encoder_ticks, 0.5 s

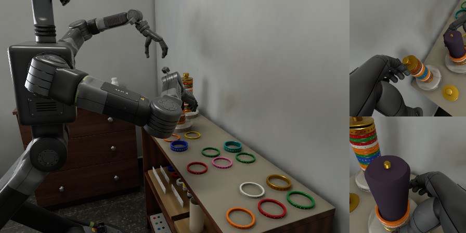R joints 69 20 -73 94 -134 56 -103, 532 88 111, -8 54 -84, 99 14 0, 89, tips 15 -5 124, 21 98 125, 4 98 125, -13 99 121, -28 98 106. L joints 145 65 -124 96 113 -65 -4, 485 332 332, 0 0 -100, -86 51 0, 67, tips 15 -6 124, 21 -88 125, 4 -88 125, -13 -88 121, -27 -90 108. Torso joints 269. Base. Camera 119 -982 475, 32 89 -34, 94 -34 -1
2837,2279,1221,3117,525,2682,875,89,15,-5,124,21,98,125,4,98,125,-13,99,121,-28,98,106,3697,2791,636,3146,3338,1311,2008,67,15,-6,124,21,-88,125,4,-88,125,-13,-88,121,-27,-90,108,269,0,0,2048

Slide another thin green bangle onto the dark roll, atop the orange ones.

2897,2402,1201,3118,621,2720,714,88,15,-5,124,21,98,125,4,99,125,-13,99,122,-28,99,105,3697,2791,636,3145,3339,1311,2007,67,15,-6,124,22,-88,125,4,-88,125,-13,-88,121,-27,-90,108,269,0,0,2048
